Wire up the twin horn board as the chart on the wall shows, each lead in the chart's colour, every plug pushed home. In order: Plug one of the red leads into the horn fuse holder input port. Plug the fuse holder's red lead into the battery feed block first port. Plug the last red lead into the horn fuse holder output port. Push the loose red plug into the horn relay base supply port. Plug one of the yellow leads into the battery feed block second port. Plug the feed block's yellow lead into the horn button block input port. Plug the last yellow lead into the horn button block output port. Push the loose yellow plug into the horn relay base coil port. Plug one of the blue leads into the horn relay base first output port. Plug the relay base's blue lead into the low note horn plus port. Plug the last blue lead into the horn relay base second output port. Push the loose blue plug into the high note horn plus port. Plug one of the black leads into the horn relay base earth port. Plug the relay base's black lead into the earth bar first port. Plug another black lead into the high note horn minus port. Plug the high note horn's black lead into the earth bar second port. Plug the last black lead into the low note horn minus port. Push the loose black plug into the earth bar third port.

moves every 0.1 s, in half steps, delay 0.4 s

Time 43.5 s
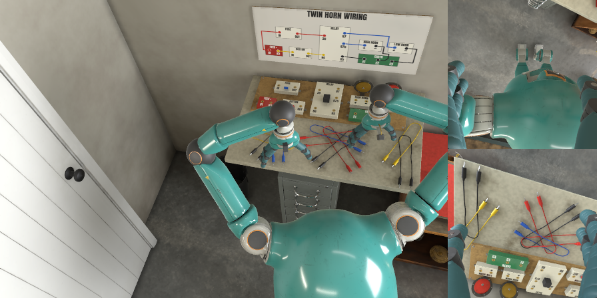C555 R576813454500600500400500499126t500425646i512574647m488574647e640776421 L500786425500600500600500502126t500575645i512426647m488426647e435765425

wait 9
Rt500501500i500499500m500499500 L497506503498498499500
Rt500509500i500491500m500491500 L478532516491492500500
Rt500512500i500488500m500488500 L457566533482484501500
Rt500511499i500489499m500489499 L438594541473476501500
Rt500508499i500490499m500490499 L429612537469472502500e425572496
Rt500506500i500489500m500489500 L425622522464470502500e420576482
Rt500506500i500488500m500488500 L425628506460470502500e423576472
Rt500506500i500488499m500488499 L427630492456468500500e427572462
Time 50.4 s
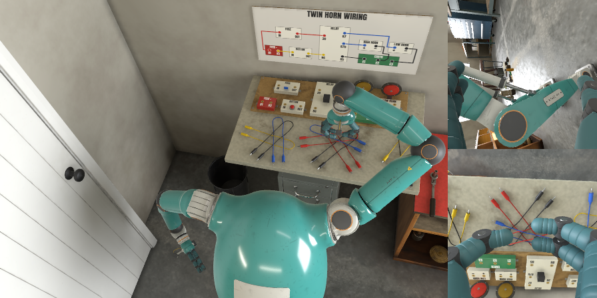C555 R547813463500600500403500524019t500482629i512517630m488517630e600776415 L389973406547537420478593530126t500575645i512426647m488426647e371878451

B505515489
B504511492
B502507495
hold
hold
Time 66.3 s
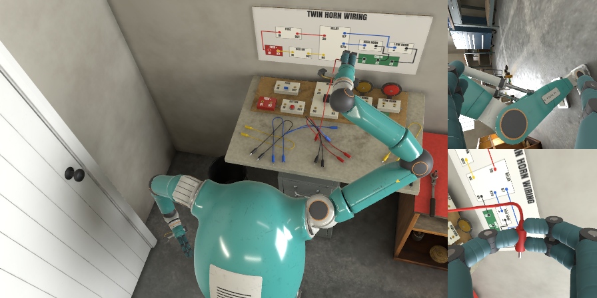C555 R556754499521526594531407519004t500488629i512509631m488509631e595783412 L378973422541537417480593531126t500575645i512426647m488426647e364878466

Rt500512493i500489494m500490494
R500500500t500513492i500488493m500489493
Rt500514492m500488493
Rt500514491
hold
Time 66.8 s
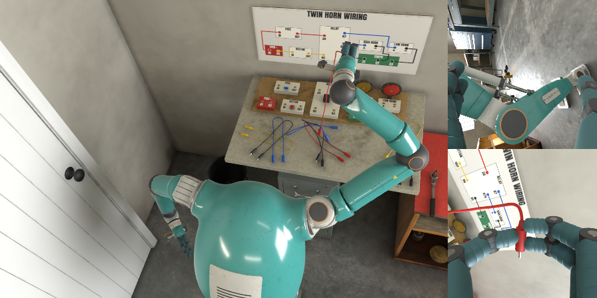C555 R556748498521526594531407519004t500488629i512509631m488509631e593781414 L378973422541537417480593531126t500575645i512426647m488426647e364878466

hold
R500452500
R502400501
R497372501
R498372499
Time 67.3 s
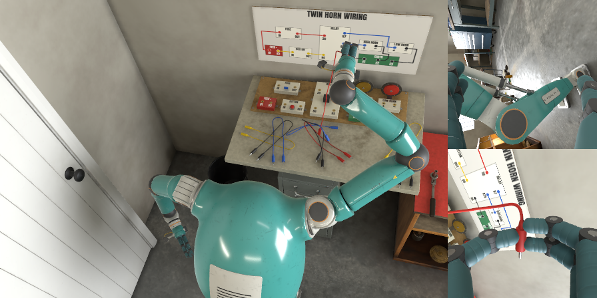C555 R556748498521526594531407519004t500488629i512509631m488508631e593781414 L378973422541537417480593531126t500575645i512426647m488426647e364878466

R500402500
R502438501
R504472502
R501490498
R500500500
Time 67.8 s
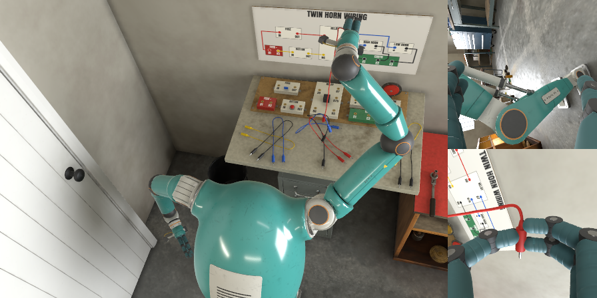C555 R556719498521527594531407520004t500488629i512509631m488508631e579767422 L378973422541537417480593531126t500575645i512426647m488426647e364878466

hold
R500500500
hold
hold
hold
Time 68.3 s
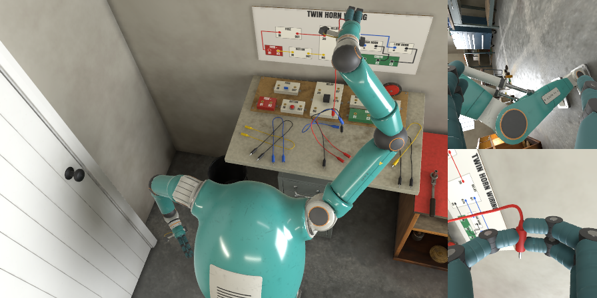C555 R556716498521526594531407519004t500488629i512509631m488508631e577765423 L378973422541537417480593531126t500575645i512426647m488426647e364878466

hold
hold
hold
hold
hold
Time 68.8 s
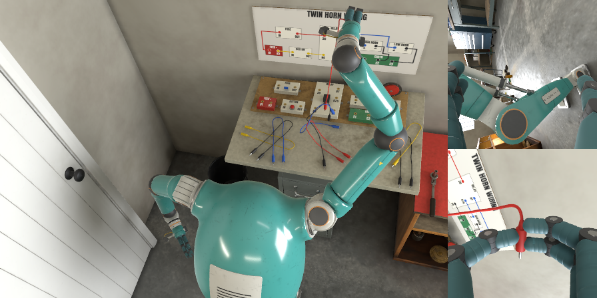C555 R556716498521526594531407519004t500488629i512509631m488508631e577765423 L378973422541537417480593531126t500575645i512426647m488426647e364878466

hold
hold
hold
hold
hold
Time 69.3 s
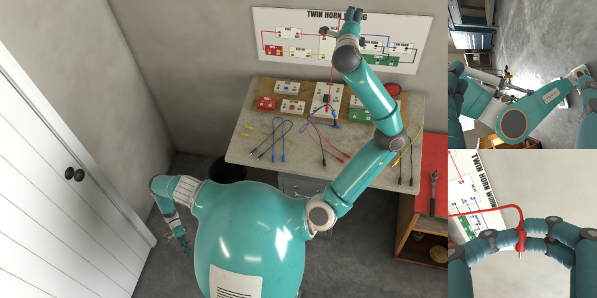C555 R556716498521526594531407519004t500488629i512509631m488508631e577765423 L378973422541537417480593531126t500575645i512426647m488426647e364878466

hold
hold
hold
hold
hold
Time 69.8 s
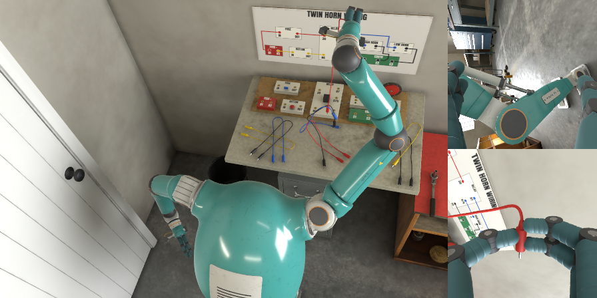C555 R556716498521526594531407519004t500488629i512509631m488508631e577765423 L378973422541537417480593531126t500575645i512426647m488426647e364878466

hold
hold
hold
hold
hold
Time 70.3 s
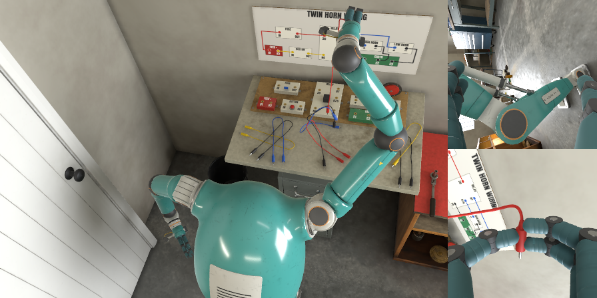C555 R556716498521526594531407519004t500488629i512509631m488508631e577765423 L378973422541537417480593531126t500575645i512426647m488426647e364878466

hold
hold
hold
hold
R495470482
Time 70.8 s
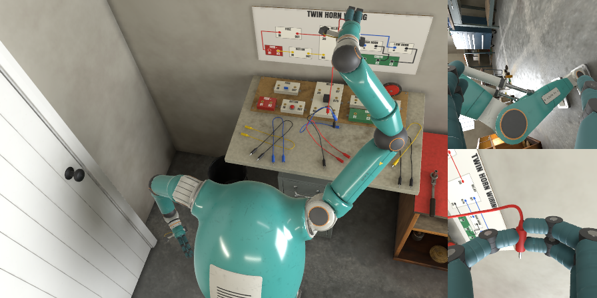C555 R556716498521526594531407519004t500488629i512509631m488508631e577765423 L378973422541537417480593531126t500575645i512426647m488426647e364878466

R488456467
R489512471e512510499
R498594490e560560498
R507636503t500512492m500489494
R504574502t500514491i500487492m500488493
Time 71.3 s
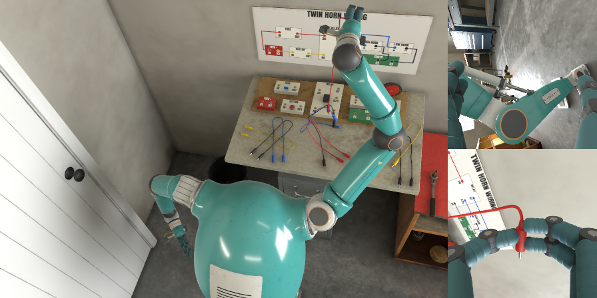C555 R555711495521526594531407519004t500488629i512509631m488508631e574761422 L378973422541537417480593531126t500575645i512426647m488426647e364878466

R496468498
R494396499
R497380501t500510494i500490494m500491495
R502394501t500512493i500489494m500490494
R503472499t500513492i500488493m500488494
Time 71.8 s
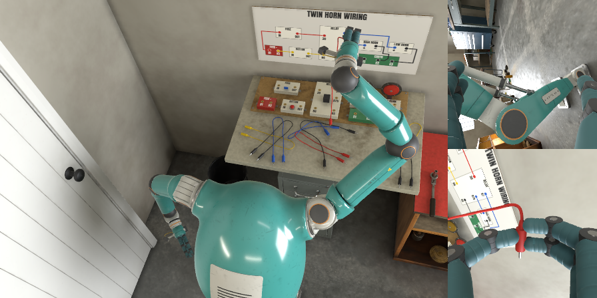C555 R555726493521525594531407518004t500488629i512509631m488508631e584771421 L378973422541537417480593531126t500575645i512426647m488426647e364878466

R501566498t500514491m500488493
R505618502i500487492
R502626501
R498578499
R496484498
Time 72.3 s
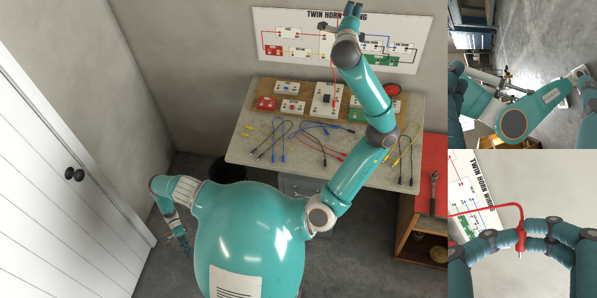C555 R554713493521526594530407519004t500488629i512509631m488508631e575763423 L378973421541537417480593531126t500575645i512426647m488426647e364878466

R498408499t500513492i500488493
R497382501t500512493i500489494m500490494
R500382500m500489494
R501414498t500514491i500487492m500488493
R501464498
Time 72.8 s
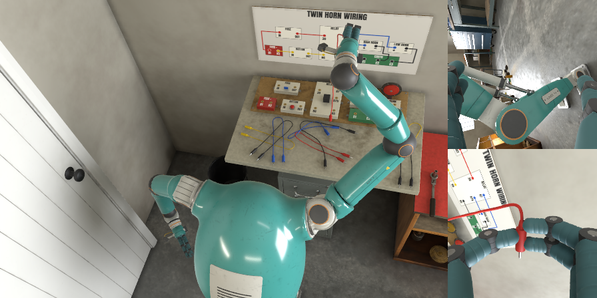C555 R555720493521526594531407519004t500488629i512509631m488508631e580768422 L378973422541537417480593531126t500575645i512426647m488426647e364878466

R502494501
hold
hold
hold
hold
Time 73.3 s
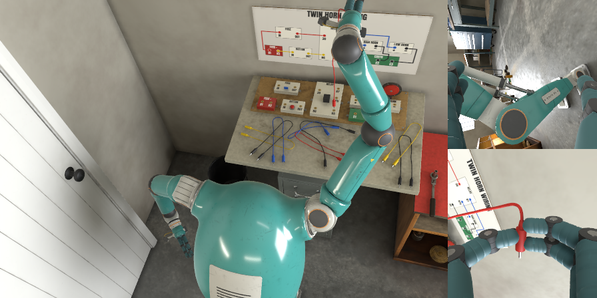C555 R555703493521526594531407519003t500488629i512509631m488508631e567757423 L378973422541537417480593531126t500575645i512426647m488426647e364878466

hold
hold
hold
hold
hold
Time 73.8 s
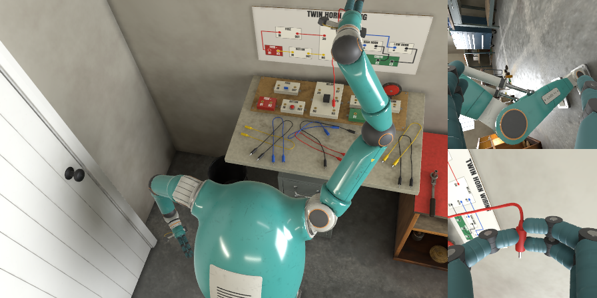C555 R554703493521526594531407519003t500488629i512509631m488508631e568757423 L378973422541537417480593531126t500575645i512426647m488426647e364878466

hold
hold
hold
hold
R484532497
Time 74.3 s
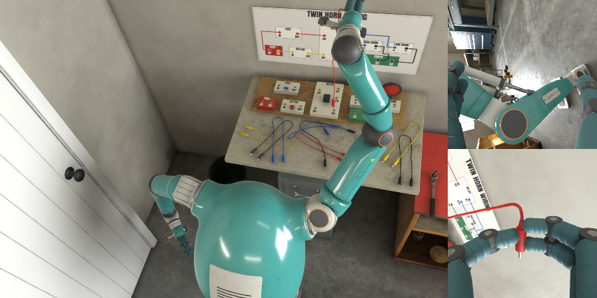C555 R554703493521526594531407519003t500488629i512509631m488508631e568757423 L378973422541537417480593531126t500575645i512426647m488426647e364878466

R467568494502500501500t500512493i500489494m500489494
R459592495507502505500t500511494i500490494m500491495
R455598493514504508500t500509495i500491495m500492496
R450606493519506511500i500492495
R448610495521508511500t500508495m500493496
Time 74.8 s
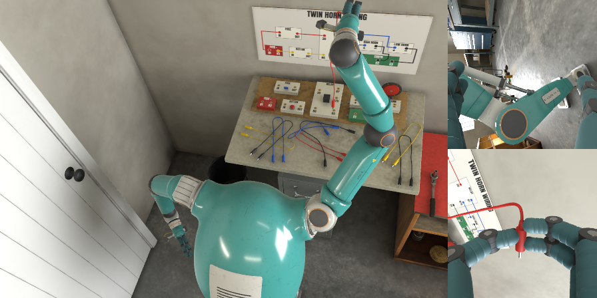C555 R551710493521525594531407518004t500488629i512509631m488508631e572761424 L378973422541537417480593531126t500575645i512426647m488426647e364878466

R444610497520506513500t500508496i500492496
R441612500519506513500i500493496
R440610508519506513500
R438604521516504514500t500508496
R442602538510500511500t500506497i500494497m500495497e479514548
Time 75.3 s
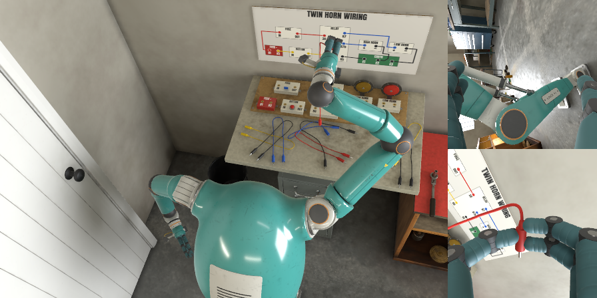C555 R538738492525511596540408500004t500487629i512509631m488508631e584774425 L378973422541537417480593531126t500575645i512426647m488426647e364878466

R450596554506496507500e480512539
R461594568500492504500i500495497e487526540
R468592578495490502500t500506497
R476586585492486499500
R478586589491482496500
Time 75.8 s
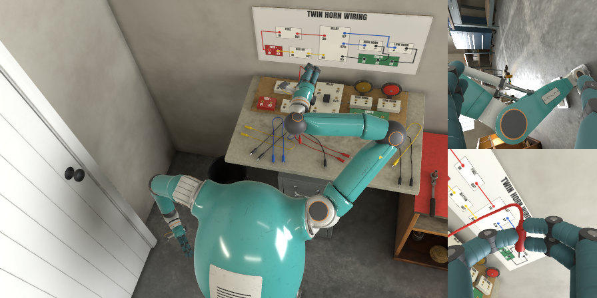C555 R523766499527501596549413488004t500487630i512509632m488509631e581779436 L378973422541537417480593531126t500575645i512426647m488426647e364878466

R482582586490480493500i500494496
R484580587491480492500t500507496i500493496m500494497
R484580587491478492500
R483580589489476491500
R485578589490474489500
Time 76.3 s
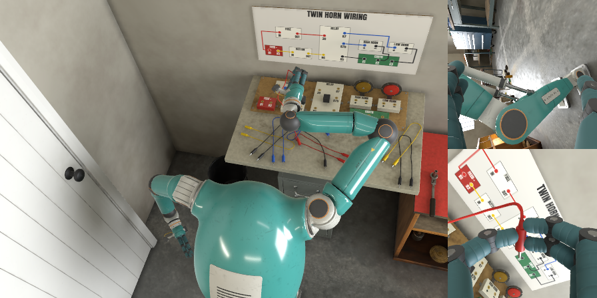C555 R516789522514508599548412500005t500487630i512509632m488509631e580792446 L378973422541537417480593531126t500575645i512426647m488426647e364878466

R482578590490472487500
R481582592490470487500
R480580590490470487500
R481582588492472488500
R481576583492472494500
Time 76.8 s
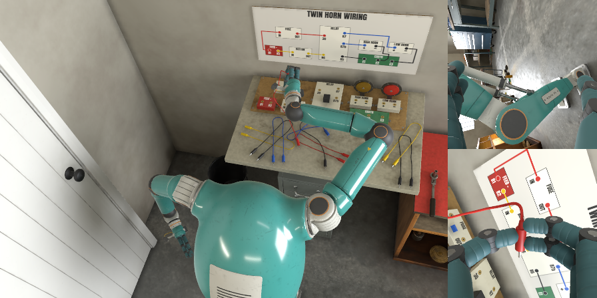C555 R511811546494517598538409518004t500487630i512509632m488509631e580805451 L378973422541537417480593531126t500575645i512426647m488426647e364878466

R481574577484480517500
R482566566476490544500
R486558553471498561500
R490546542469506565500
R492540534468510567500t500506497i500494497m500495497
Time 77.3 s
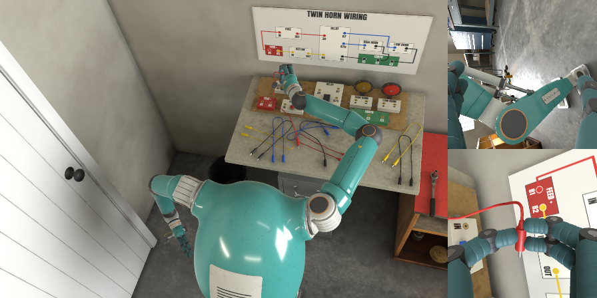C555 R505832568472526592529411534004t500487630i512509632m488509631e572814459 L378973422541537417480593531126t500575645i512426647m488426647e364878466

R491534526467512564500
R494532519470516559500
R494528515474518554500t500507496m500494497
R496528509478518545500t500506497m500495497
R499520508482514536500
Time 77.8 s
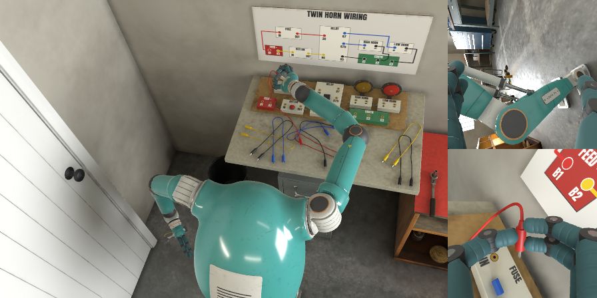C555 R501845579458531585572455552005t500487630i512509632m488509631e564822465 L378973422541537417480593531126t500575645i512426647m488426647e364878466

R498512504489508519500
R500502500497504507500
R500500500
hold
hold
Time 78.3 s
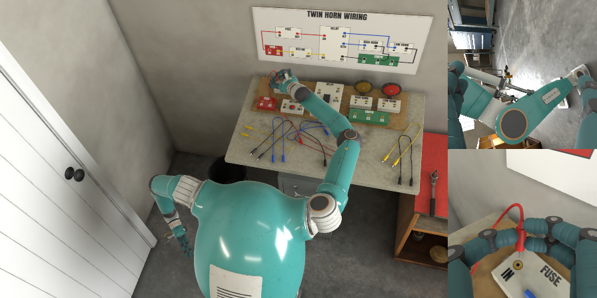C555 R500851582458531585589494546005t500487630i512509632m488509631e561831466 L378973422541537417480593531126t500575645i512426647m488426647e364878466

hold
hold
hold
R501508494500498500500
R502516490499498502500t500505497i500495497
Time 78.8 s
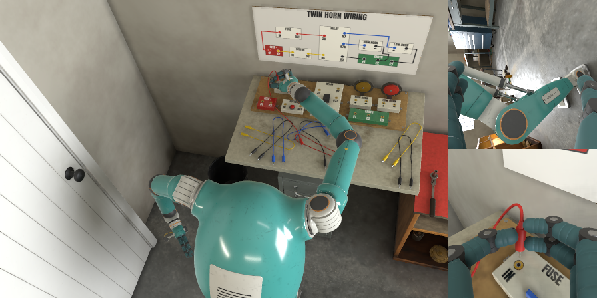C555 R501851582458531585589495546005t500487630i512509632m488509631e561831466 L378973422541537417480593531126t500575645i512426647m488426647e364878466

R502520495m500496498
R500514500
R497512503i500496498
R497512501t500504498
R502508496
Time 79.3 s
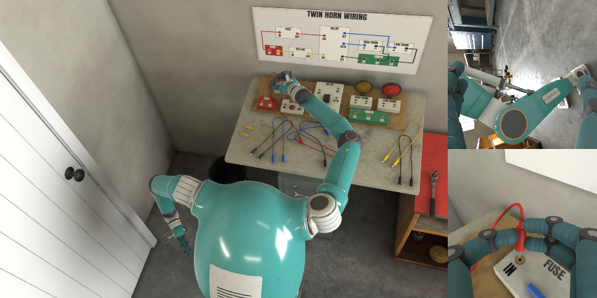C555 R501854581457531585589496546005t500487630i512509632m488509631e562833465 L378973422541537417480593531126t500575645i512426647m488426647e364878466

R503506493
R504506491t500505497i500495497
R505508489m500495497
R505508489
R505508489
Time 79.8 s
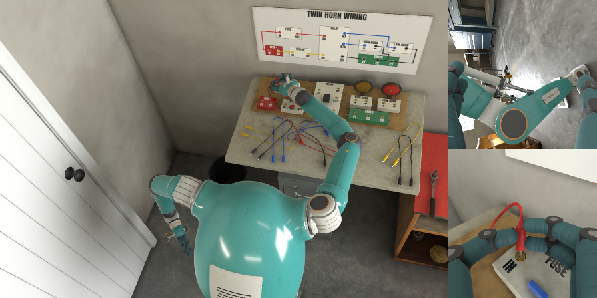C555 R501855580457531585588496546005t500487630i512509632m488509632e562834465 L378973422541537417480593531126t500575645i512426647m488426647e364878466

hold
hold
hold
R500510500499500502500t500509495i500494498m500491495
R500516500497500503500t500514491i500489495m500487492
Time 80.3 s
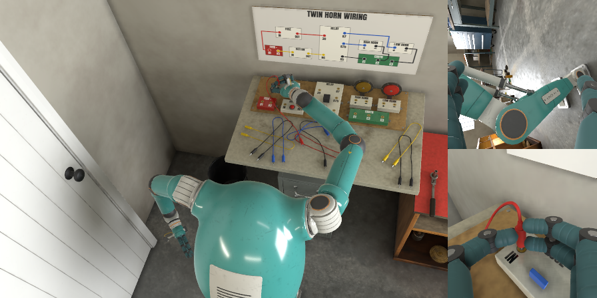C555 R502856578457531585588496546005t500487630i512508631m488509632e564836463 L378973422541537417480593531126t500575645i512426647m488426647e364878466

R500520500497500503500t500517488i500487493m500485490
R501522498
R501528498496500498500
R500532500
R500536500495502498500e495504502
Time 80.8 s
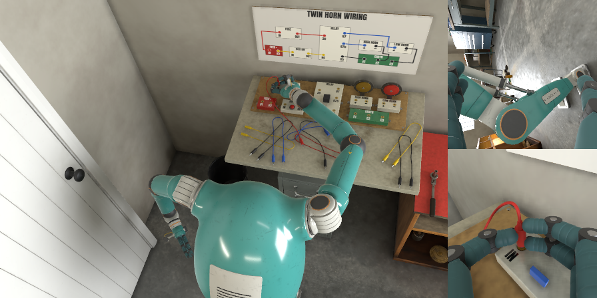C555 R502857578456530585589497546004t500487630i512508631m488509632e564836463 L378973422541537417480593531126t500575645i512426647m488426647e364878466

R501540498i500487492m500485491e497504501
R498534499495500498500e495508502
R498532499
R498520499496500498500
R498508499500500500500
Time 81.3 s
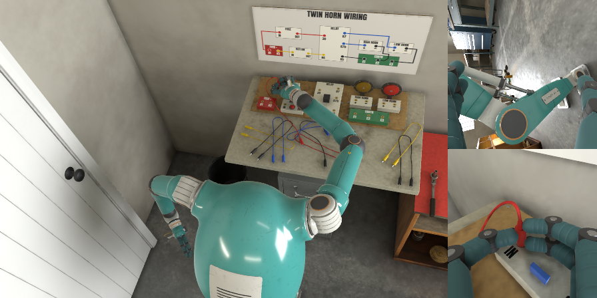C555 R502858578457531585589498546005t500487630i512508631m488509632e564835463 L378973421541537417480593531126t500575645i512426647m488426647e364878466

R498504499
hold
hold
Rt500509495i500493497m500492496
Rt500500499i500499500m500499500
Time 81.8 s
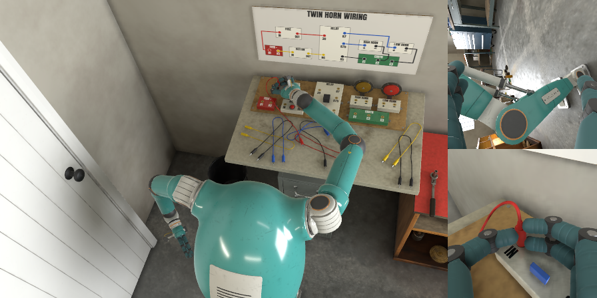C555 R502858578457531585589498546004t500487630i512508631m488509632e564836463 L378973422541537417480593531126t500575645i512426647m488426647e364878466

Rt500498500i500501500m500502500
R498504499t500497500i500503500m500503500
Rt500496500i500504500m500505500
Rt500494500i500508500m500508500
Rt500497499i500508499m500506499
Ri500505499
Ri500501500
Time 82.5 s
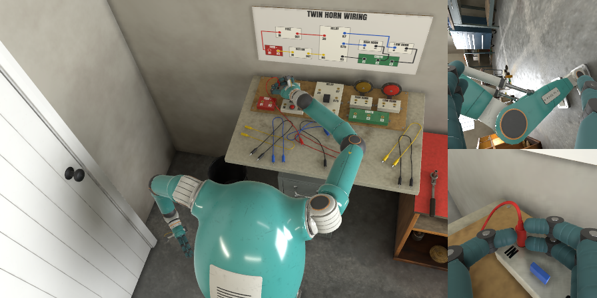C555 R502858578457531585589498546009t500485630i512511631m488511632e564836463 L378973422541537417480593531126t500575645i512426647m488426647e364878466

hold
hold
hold
hold
hold
R501496498
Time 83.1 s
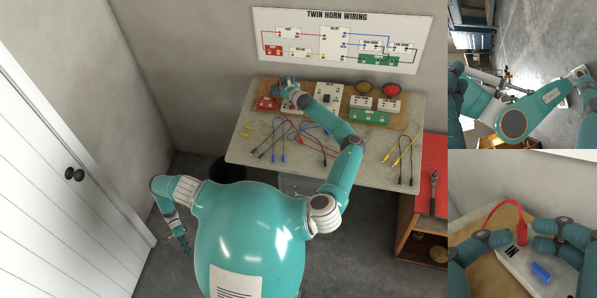C555 R501858578457531585589498546020t500481629i512518631m488518631e564836463 L378973422541537417480593531126t500575645i512426647m488426647e364878466

R504488495
R507478488
R511468481
R515464465494500499500
R518466444486502498500
R520474424475504493500
R522486409462504488500
R523494399454504486500e539426471
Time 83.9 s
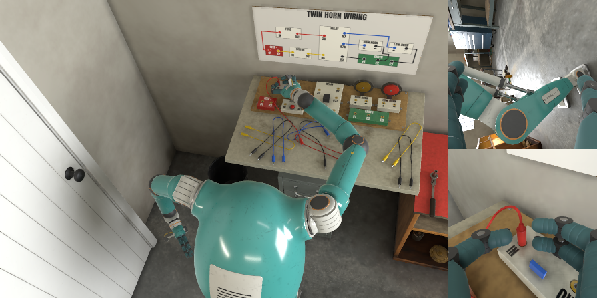C555 R503853575457532584589498546020t500481629i512518631m488518631e569833461 L378973422541537417480593531126t500575645i512426647m488426647e364878466

R521502398451506487500
R520506400450506485500
R517512401450506485500
R517514402451508483500
R516518404453510484500
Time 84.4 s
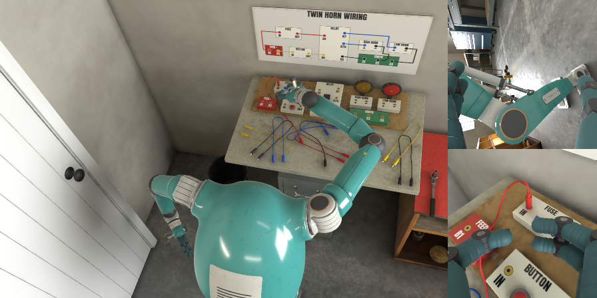C555 R509849552464559572590504543020t500481629i512518631m488518631e581819453 L378973422541537417480593531126t500575645i512426647m488426647e364878466

R515520406453510484500
R514524408452510481500
R514526414452510481500e484476512
R510528422454510480500
R508532438460510482500
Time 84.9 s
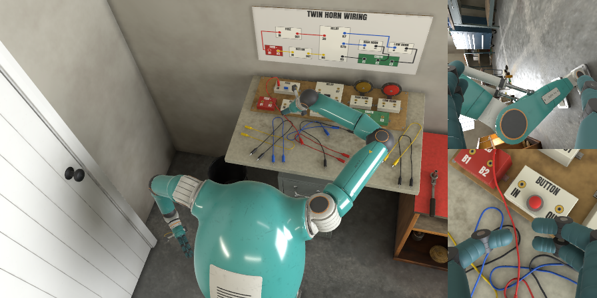C555 R514854525479588542594507533020t500481629i512518631m488518631e582809450 L378973422541537417480593531126t500575645i512426647m488426647e364878466

R504536456469508486500
R504526476480504491500
R501514487
hold
hold
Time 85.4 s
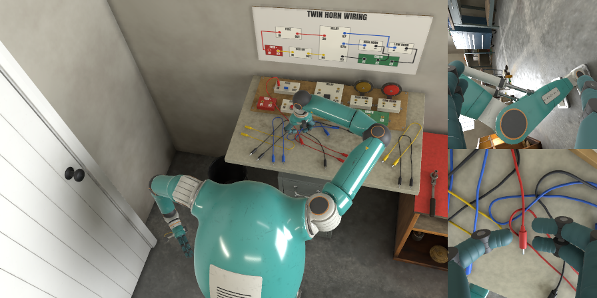C555 R518861504497600506597502523020t500481629i512518631m488518631e578807453 L378973422541537417480593531126t500575645i512426647m488426647e364878466

hold
R500518500
R501534498
R501536498
R499526497
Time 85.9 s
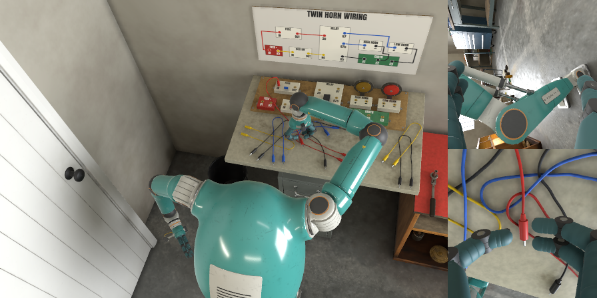C555 R518864501500600500598500522020t500481629i512518631m488518631e577807454 L378973422541537417480593531126t500575645i512426647m488426647e364878466

R498518499
R500512500
R500508500
hold
R502506501t500500502
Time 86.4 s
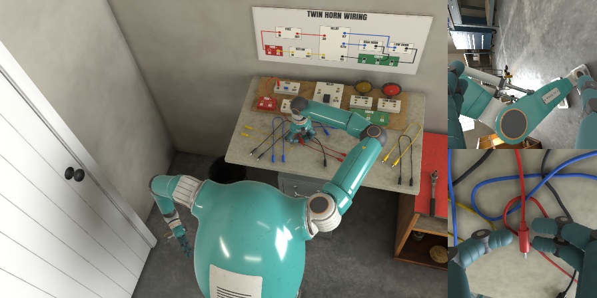C555 R518871501500600500598500522020t500481629i512518631m488518631e578811455 L378973422541537417480593531126t500575645i512426647m488426647e364878466

hold
Rt500503502i500496500m500495500
Rt500504501i500495500
Rt500499501i500495500m500495500
Rt500497501i500495500m500495500
